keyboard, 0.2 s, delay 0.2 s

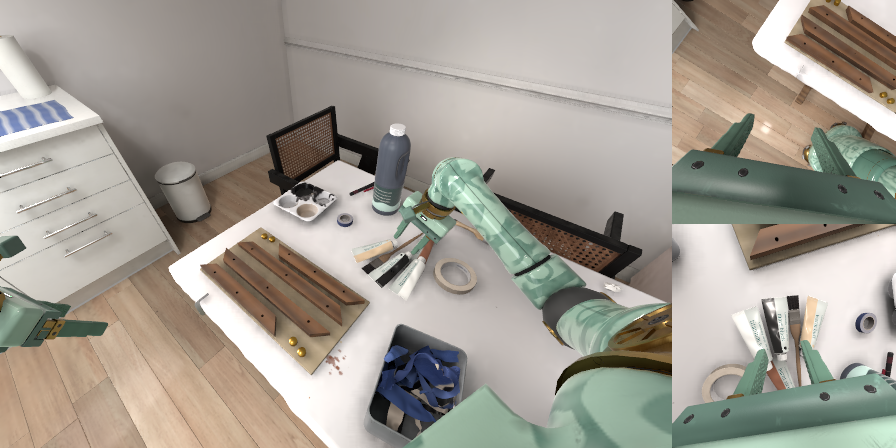R 177 498 457, -26 96 10, -67 -25 69, 46. L -429 426 217, 14 91 39, 94 1 -35, 80. Base. Head -29 44. Camera 1365, 0 69 72, 100 0 0

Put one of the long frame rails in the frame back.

R> a45 f4 s14 i1 q13 l2
